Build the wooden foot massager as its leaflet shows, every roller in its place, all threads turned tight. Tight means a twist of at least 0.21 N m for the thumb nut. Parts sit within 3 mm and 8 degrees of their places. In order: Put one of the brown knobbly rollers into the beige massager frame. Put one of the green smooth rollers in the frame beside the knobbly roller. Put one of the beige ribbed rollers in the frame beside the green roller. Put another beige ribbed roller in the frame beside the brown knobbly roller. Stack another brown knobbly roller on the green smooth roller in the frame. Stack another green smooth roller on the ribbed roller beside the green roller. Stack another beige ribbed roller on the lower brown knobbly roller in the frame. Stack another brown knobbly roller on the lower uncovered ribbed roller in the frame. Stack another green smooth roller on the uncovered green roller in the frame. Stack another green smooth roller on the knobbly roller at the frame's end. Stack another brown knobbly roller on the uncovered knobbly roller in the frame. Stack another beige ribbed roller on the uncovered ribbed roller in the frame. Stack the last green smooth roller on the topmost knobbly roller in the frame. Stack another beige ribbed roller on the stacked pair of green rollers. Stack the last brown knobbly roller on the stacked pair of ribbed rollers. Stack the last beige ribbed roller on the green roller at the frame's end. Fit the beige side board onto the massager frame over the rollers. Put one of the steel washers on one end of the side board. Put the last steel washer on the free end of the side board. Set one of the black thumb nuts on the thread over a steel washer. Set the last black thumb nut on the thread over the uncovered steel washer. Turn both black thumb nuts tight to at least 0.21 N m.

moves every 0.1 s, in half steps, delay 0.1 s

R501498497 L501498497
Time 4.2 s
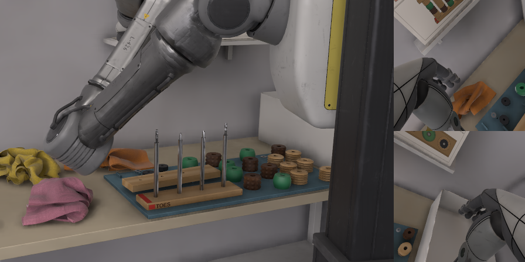C514 R582538634500600500481500598104t509490633i525612635m507613635r489613631e659539601 L466556589500600500520500402104t509510633i525388635m506387635r489387631e447574515

B496501504
B485503515
B470506530
B456508543
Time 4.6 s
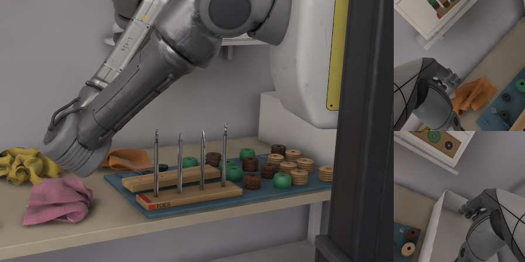C514 R578539631500600499478501598104t509490633i525612635m507613635r489613631e657538601 L463557584500600499522499403104t509510633i525388635m506387635r489387631e446574510

B445509552
B440509557
B441509557
B447508552
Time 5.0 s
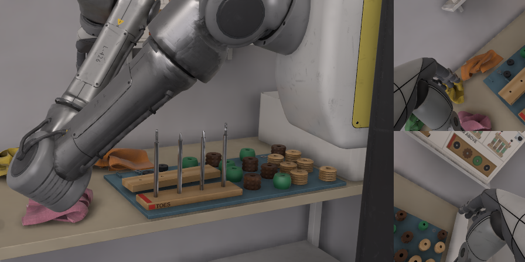C514 R557537605500600500463500593104t509490633i525612635m507613635r489613631e641538590 L451556541500600500537500407104t509510633i525388635m506387635r489387631e445574471

L504500509 B456507543
B468506531
B484503516
hold
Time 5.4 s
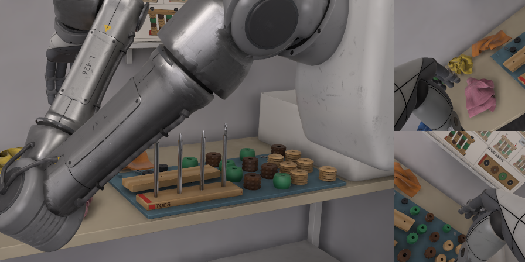C514 R544537586500600500453500588104t509490633i525612635m507613635r489613631e628539578 L446556510500600500547500412104t509510633i525388635m506387635r489387631e449574436

hold
hold
R504496494
hold
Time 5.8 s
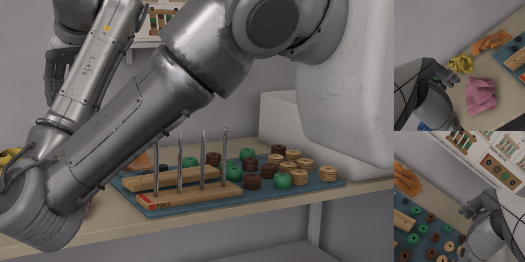C514 R544538588500600499453501588104t509490633i525612635m507613635r489613631e627539578 L446557512500600499547499412104t509510633i525388635m506387635r489387631e450574434

hold
hold
hold
hold
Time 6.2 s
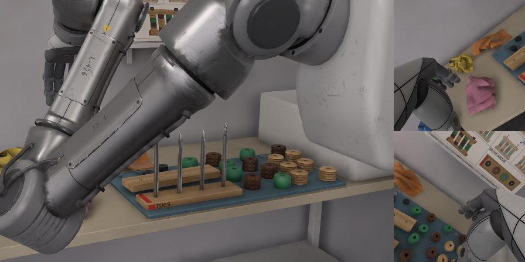C514 R544538586500600500453500588104t509490633i525612635m507613635r489613631e627539578 L446556510500600500547500412104t509510633i525388635m506387635r489387631e450574434

hold
hold
L507494506501504502500
L515486524502512504500e484484513
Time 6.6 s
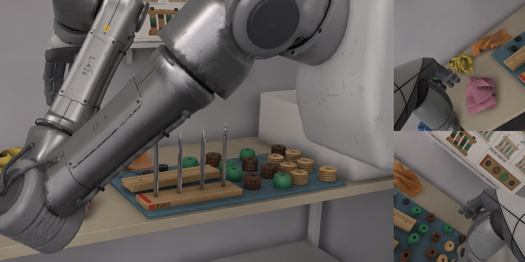C514 R544538586500600500453500588104t509490633i525612635m507613635r489613631e627539578 L446556510500600500547500412104t509510633i525388635m506387635r489387631e450574434

L528476545503522507500e471468523
L541468561505532511500e459452532
L553464573505540513500e453436537
L567462580504546514500e446420542
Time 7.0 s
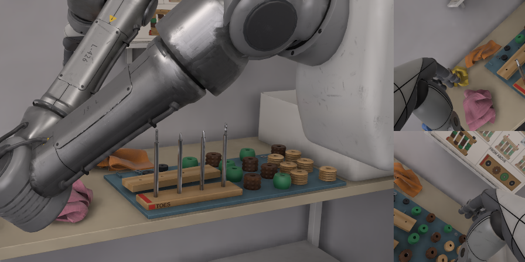C514 R544538586500600500453500588104t509490633i525612635m507613635r489613631e627539578 L452552521494600502530504405104t509510633i525388635m506387635r489387631e444568438

L575464579501550513500e441400545
L578470571499552513500e441388540
L572480558496550510500e447378533
L562488543493546509500e450364521
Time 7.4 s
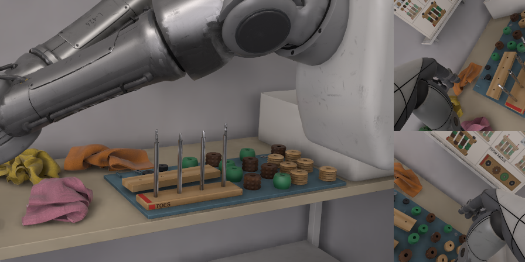C514 R544538586500600500453500588104t509490633i525612635m507613635r489613631e627539578 L466545537484599505495504400104t509510633i525388635m506387635r489387631e432547447

L545496529489540505500e455356506
L523500514487530501500e468356496
L501500502488520498500e477354482
Re497504499 L482496493491512493500e485360465
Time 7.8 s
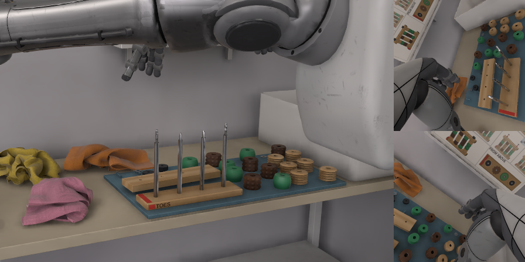C514 R544538587500600500453500588104t509490633i525612635m507613635r489613631e627538578 L474545543480598500470494405104t509510633i525388635m506387635r489387631e424518451

L464492487493502490500e493378453
L454482485496496486500e502386447
L448480481500490485500e507404445
L449476482502486484500e509422444
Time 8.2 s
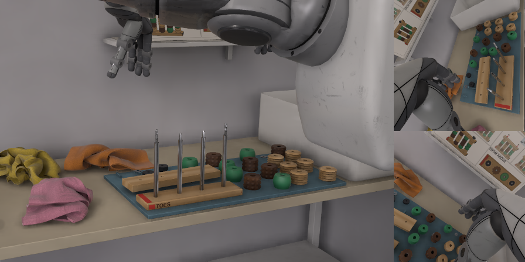C514 R544538586500600500453500588104t509490633i525612635m507613635r489613631e627539578 L466544540487599496468492406104t509510633i525388635m506387635r489387631e422492442

L454476483505486485500e509442450
L459478485505488487500e509456455
L467480488507490491500e508472466
L478484490506492493500e506484478
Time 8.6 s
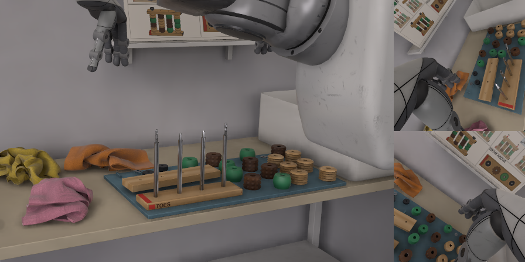C514 R544538586500600500453500588104t509490633i525612635m507613635r489613631e627539578 L457539537498600498476498403104t509510633i525388635m506387635r489387631e424478431

L489490494e503492492
Le501496502
L502498499500498500500
hold
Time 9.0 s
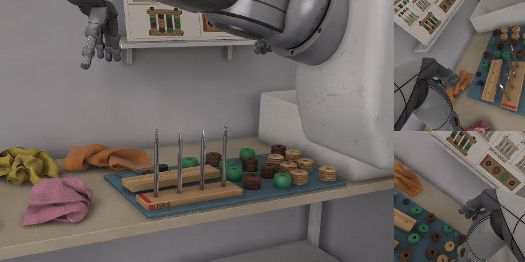C514 R544538586500600500453500588104t509490633i525612635m507613635r489613631e627539578 L454538536500600500479500402104t509510633i525388635m506387635r489387631e425475427

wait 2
Rr500496501
Rr499475498
Ri501500500r499439478
Rr500439450
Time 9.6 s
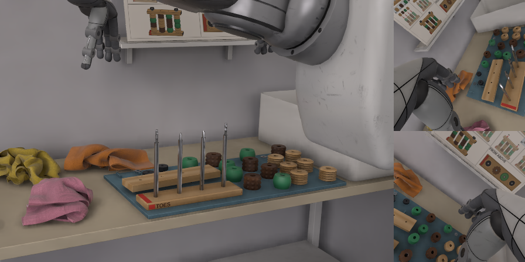C514 R544538586500600500453500588104t509490633i525612635m507613635r488603632e627539578 L454538536500600500480500402104t509510633i525388635m506387635r489387631e425475427

Rr502465446
Rr502492466
hold
Rr500500496
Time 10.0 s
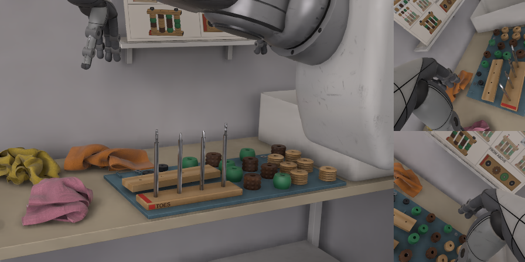C514 R544538586500600500453500588104t509490633i526612635m507613635r489544575e627539578 L454538536500600500480500402104t509510633i525388635m506387635r489387631e425475427

R501508497500504500500t501504501i500497501m500498500e505496502
R497538497500512500500t501508501i500494501m500494500e516494502
R491570495500520500500t502510500i500491500m500491500e522492501
R491588493500526500500t502510500i500490499m500490500e521486504
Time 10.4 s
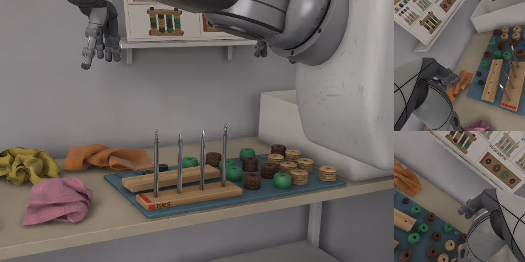C514 R544541586500600500456500590099t509494634i526609636m506610635r489544571e628538578 L455538536500600500480500402104t509510633i525388635m506387635r489387631e425476427

R491594493501528502500t502509500i500491499m500490500e513480505
R489596494501530502500t502510500i500491500m500489500e503478507
R488596492501530502500t502510500i500490500m500489500e491478508
R488598492500530500500t501504500i500494500m500490500e480482509
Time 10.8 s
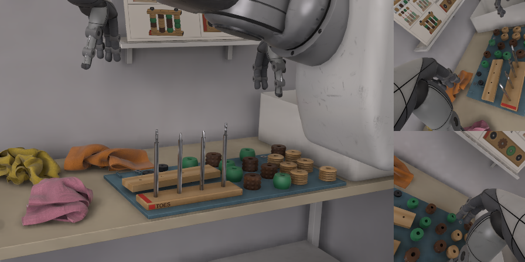C514 R541561585500600500475500597073t511507634i526596635m506596635r489544571e631535579 L455538536500600500480500402104t509510633i525388635m506387635r489387631e425476427

R489596494500530500500t501503500i500495500m500495500e470508500
R489596494498530501500i500499500m500499500e465538489
R488596492498528501500t501514499i499493500m500495499r500500498e463560479
R488594492501528502500t500501500i500498500m500498500r501500500e463564474
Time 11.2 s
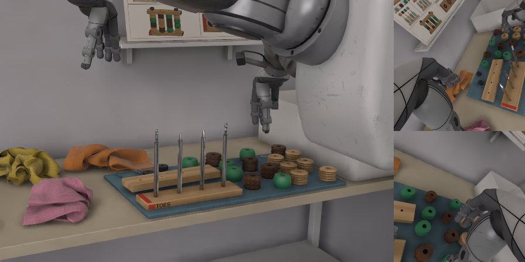C514 R538581584501600500497500600059t512513634i526588635m506588635r489544571e625536579 L454538536500600500480500402104t509510633i525388635m506387635r489387631e425476427

R491590493501528502500t500499500m501500500r500500501e465560474
R491576493501524502500r500500501
R493558494500518500500m500501500
R498530496
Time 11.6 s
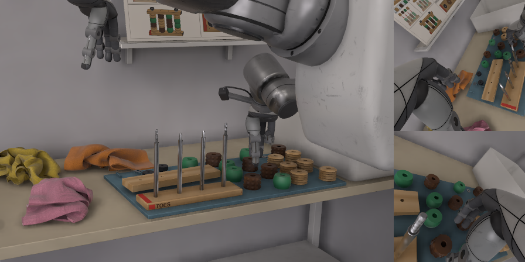C514 R535600583500600500516500599054t513516634i526586635m507586635r489544571e619548574 L454538536500600500480500402104t509510633i525388635m506387635r489387631e425476427

R502508499
hold
R502498499
hold
hold
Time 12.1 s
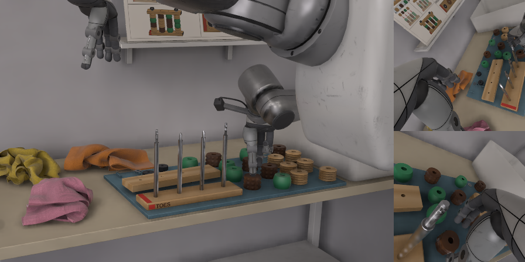C514 R535604582500600500520500598055t513516634i526586635m507587635r489544571e617551572 L454538536500600500480500402104t509510633i525388635m506387635r489387631e425476427

hold
R504496498
hold
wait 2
R503518501t500502500i500498500m500498500
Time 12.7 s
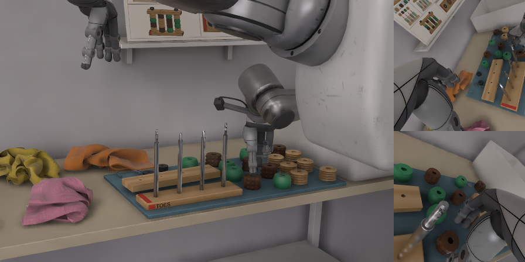C514 R535604582500600500520500598055t513516634i526586635m507587635r489544571e617551572 L454538536500600500480500402104t509510633i525388635m506387635r489387631e425476427

R501536502503502501500t501506500i500494500m500494500
R503540501t501509500i500491500m500491500
R502530499t502511500i500490500m500490500
R502516499t500499500i500499500m501500500
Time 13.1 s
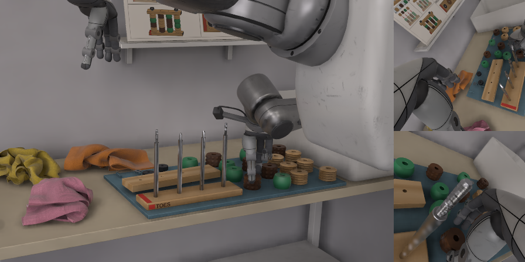C514 R535610583500600501521499598043t514521634i526580635m507581635r489544571e617554571 L454538536500600500480500402104t509510633i525388635m506387635r489387631e425476427

Rt500503499i500499499m500499499r500500499e499496503
R504500498t500509498i499496499m500496498r500500497
Rt501516497i499492499m499492498r500500497
Rt501514497r500500497
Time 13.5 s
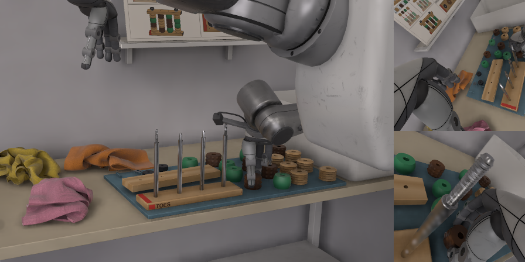C514 R535612583500600501521499598036t514525633i525576635m507578635r489544570e617554570 L454538536500600500480500402104t509510633i525388635m506387635r489387631e425476427

R502492499500498500500t501513498m500492499r500500497
R500460500500496500500t500514497i499493498m500492498r500500497
R497424497500492500500t500514497r500500497
R491400493500484500500t500514497r500501497e496450526
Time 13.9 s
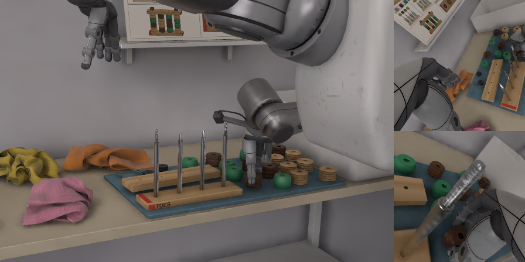C514 R534609583500600501519499598034t515526634i525575635m507577635r489544566e617553571 L454538536500600500480500402104t509510633i525388635m506387635r489387631e425476427

R484392487500476500500t500514497r500501497e492436532
R479390485500472500500t500514497r500501497e487406540
R476390484497470499500t500514497r500501498e483372546
R473390483497470499500t500514497r500501498e483358542
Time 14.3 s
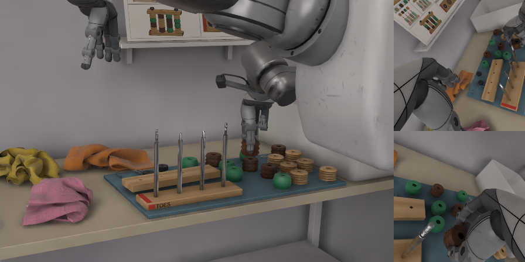C514 R531588581500600501504499600034t515526634i525575635m506576635r489545562e616540578 L454538536500600500480500402104t509510633i525388635m506387635r489387631e425476427

R469396478498472501500t500514497r500502499e479382526
R449418467500472500500t500514497i500494499
R427446457500472500500t500514497
R411478449500470500500t500514497
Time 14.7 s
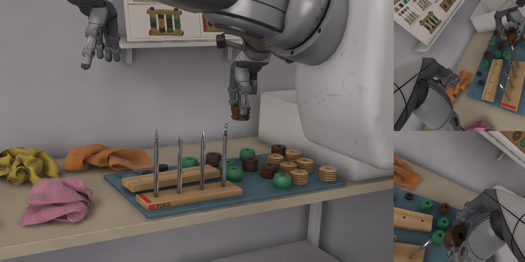C514 R523568576500600501484499599034t515526634i525575635m506576635r489547560e611517583 L455538536500600500480500402104t509510633i525388635m506387635r489387631e425476427

R405496445498470501500t500514497i499494499e419498484
R407510444498472501500t500514497e417504479
R412516446501472502500t500514497e425506477
R432526457501478502500t500514497e443516478
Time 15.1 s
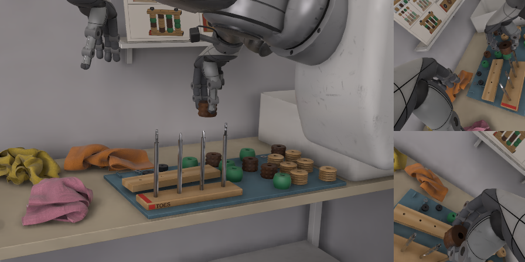C514 R504566565501600500463500593033t515526634i526575635m506576635r489547560e594515580 L454538536500600500480500402104t509510633i525388635m506387635r489387631e425475427

R455530471501486502500t500514497e463518483
R480522484499492503500t499514497
R496508495t499514497 L504498500
Rt499514497
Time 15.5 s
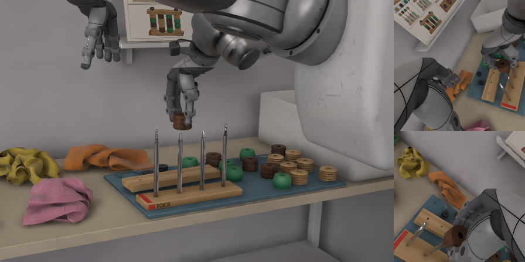C514 R493571559501600500453500588033t515526634i526575635m506576635r489547560e585518577 L454538536500600500480500402104t509510633i525388635m506387635r489387631e425476427

Rt499514497
Rt499514497
Rt499514497
Rt499514497
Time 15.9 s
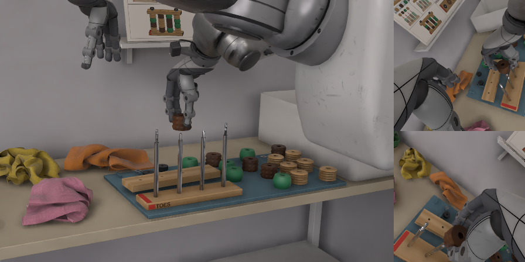C514 R493571559500600500452500588033t515526634i526575635m506576635r489547560e585518577 L454538536500600500480500402104t509510633i525388635m506387635r489387631e425476427

Rt499514497
Rt499514497
R504498498t499514497
Rt499514497
Rt499514497
R502508499t499514497
R500524496t499514497
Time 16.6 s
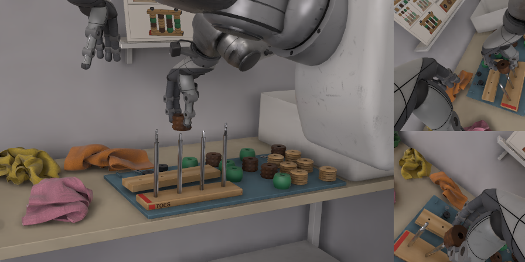C514 R493572559500600500452500588033t515526634i526575635m506576635r489547560e585518577 L454538536500600500480500402104t509510633i525388635m506387635r489387631e425476427

R500532496t499514497
R501530497t499514497
R502542499t499514497
R504568498t499514497e501536491
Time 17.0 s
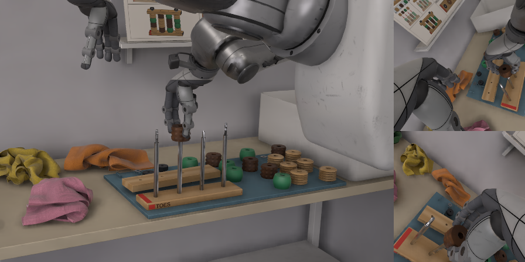C514 R492578558500600500452500588033t515526634i526575635m506576635r489547560e585522576 L454538536500600500480500402104t509510633i525388635m506387635r489387631e425476427

R504586498t499514497
R502586499t499514497
R504566498t498514497
R504532498t498514497
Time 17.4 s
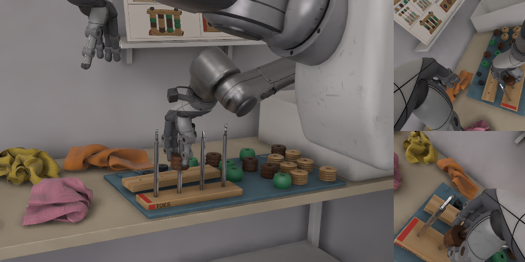C514 R492595558500600500452500588033t515526634i526575635m506576635r489547560e585531574 L454538536500600500480500402104t509510633i525388635m506387635r489387631e425476427

Rt498514497
Rt498514497
Rt498514497
Rt499507498i499497499m500496499
R504500498t500500499i500500501m500499500
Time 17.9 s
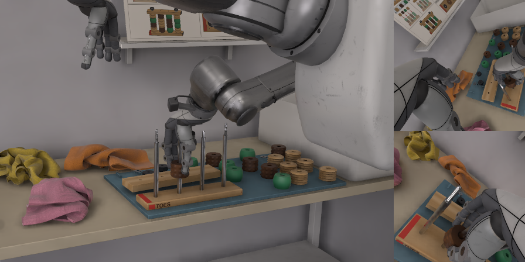C514 R492598558500600500452500588034t515526634i526575635m506576635r489547560e585534573 L454538536500600500480500402104t509510633i525388635m506387635r489387631e425475427

R504478500t500499500i500501500m500501500
R507440506e499460513
R512410519t500499500i500501499m500501499
R523402538i500501500m500501500
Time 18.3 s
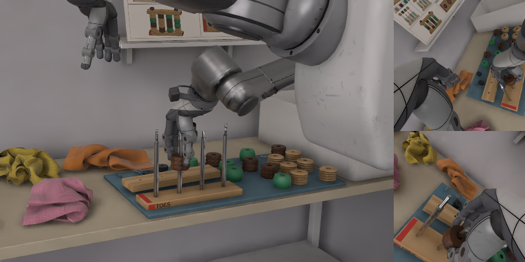C514 R493590559499600500452500588038t514523634i526577635m506578635r489547560e586531574 L454538536500600500480500402104t509510633i525388635m506387635r489387631e425476427

R536414559t500497500i500505500m500505500
R545430575t499493500i500509500m500508500r500498505e558446530
R551458585e565460525
R554488592r500499506e571480520
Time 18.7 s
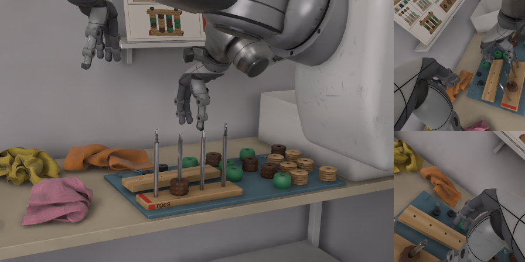C514 R500574572499600500452500588049t513518634i526583635m507584635r489546563e595519580 L455538536500600500480500402104t509510633i525388635m506387635r489387631e425476427

R555516594r500499506e571498513
R554534592
R554542592r500499503
R553546590
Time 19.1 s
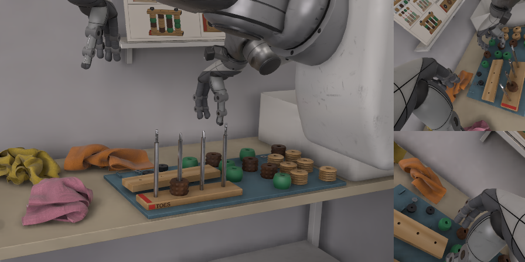C514 R511578591500600500452500588054t513516634i526586635m507586635r489544570e610517583 L454538536500600500480500402104t509510633i525388635m506387635r489387631e425475427

R553544588e548516499
R553544588e543510499
R553544588r500500501
R553546588
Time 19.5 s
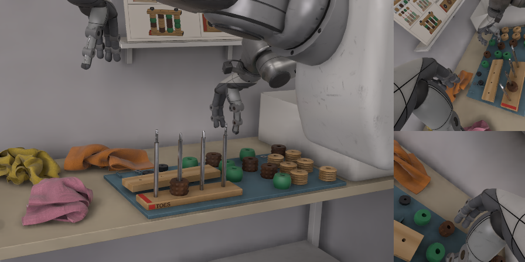C514 R521588610500600500452500588054t513516634i526586635m507586635r489544571e621520583 L454538536500600500480500402104t509510633i525388635m506387635r489387631e425476427

R553546590
R553546588
R547546580e507518495
R537546562e498516496
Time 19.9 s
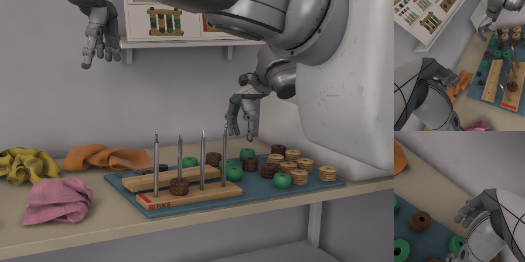C514 R531598629500600499452501588054t513516634i526586635m507586635r489544572e627524582 L455538536500600500480500402104t509510633i525388635m506387635r489387631e425476427

R525534539
R511516515
hold
R501498497
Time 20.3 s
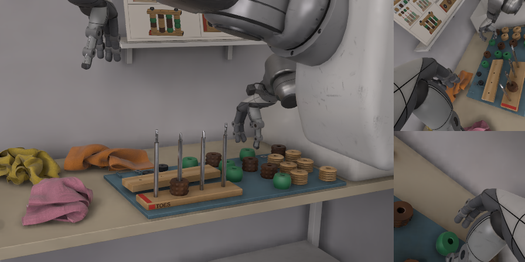C514 R536604636500600500452500588054t513516634i526586635m507586635r489544572e628526582 L455538536500600500480500402104t509510633i525388635m506387635r489387631e425476427

hold
R501510497t500503500i500497500m500497500
R501528497500502500500t501507500i500493500m500494500
R501538497t502510500i500490500m500491500
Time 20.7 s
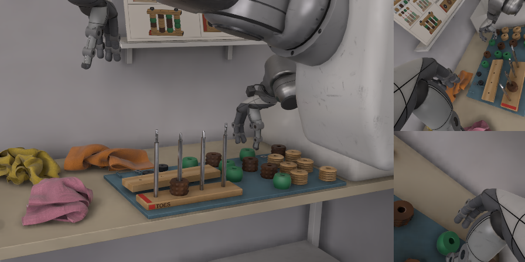C514 R536606636500600500452500588051t513517634i526584635m507584635r489544572e627527582 L455538536500600500480500402104t509510633i525388635m506387635r489387631e425476427

R502534499t502510500i500490500m500490500
R502522499t500501500i499500500m500501500
Rt500505499i499499499m500499499r500500498
Rt500511498i499496499m500497499r500500497
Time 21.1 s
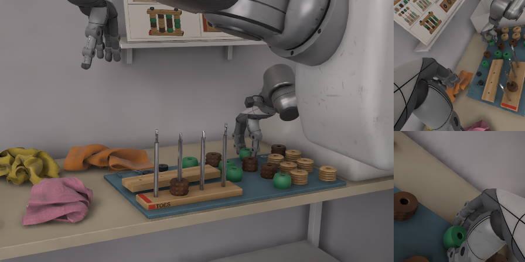C514 R535612636500600500453500588038t514524634i526577635m507578635r489544572e626531581 L454538536500600500480500402104t509510633i525388635m506387635r489387631e425476427

Rt501513497i499494499m500494499r500500497
Rt500513497i499492499m500493498r500500497
Rt500513497i499492499m500492498r500500497
R496482486t500513497r500500497
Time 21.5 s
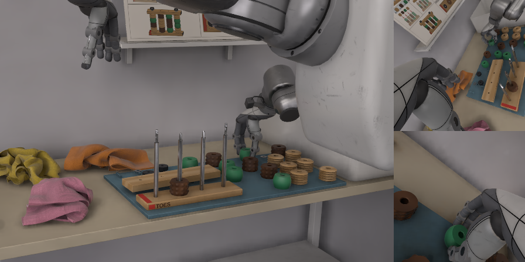C514 R536612636500600500453500588034t515527633i525576635m507578635r489544567e626532580 L455538536500600500480500402104t509510633i525388635m506387635r489387631e425476427

R487452464t500513497r500500497
R476432438t500513497r500501497
R468430420t500513497r500501497e495468509
R464436409t500513497r500501497e486470508
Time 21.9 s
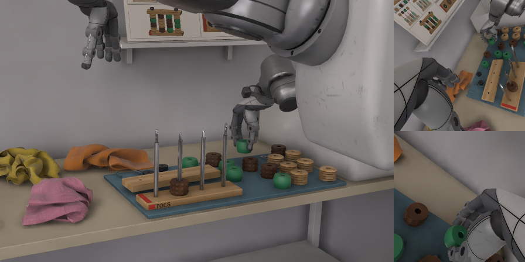C514 R532603628499600500453499588034t515526634i525576635m507577635r489545563e628528581 L455538536500600500480500402104t509510633i525388635m506387635r489387631e425476427

R459436404t500513497r500501498e477474508
R459438404t500513497r500501498e474478506
R459436404t500513497r500501499e464476507
R461438403t500513497
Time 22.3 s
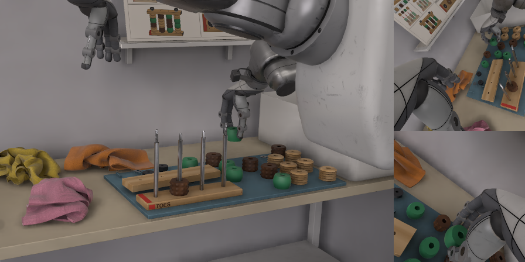C514 R523590609499600501453499588034t515526634i525576635m507577635r489546560e625523583 L454538536500600500480500402104t509510633i525388635m506387635r489387631e425475427

R461436403t500513497
R461436403t499513497
R459438404t499513497e440474502
R459446402t499513497
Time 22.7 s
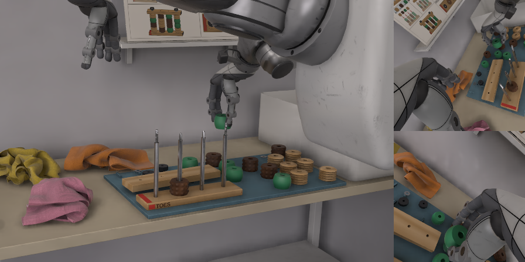C514 R515577589499600500453499588034t515526634i525576635m507577635r489546560e617519584 L454538536500600500480500402104t509510633i525388635m506387635r489387631e425475427

R459458398t499513497
R461476403t499513497
R469496422t499513497
R482508451t499513497e457504490
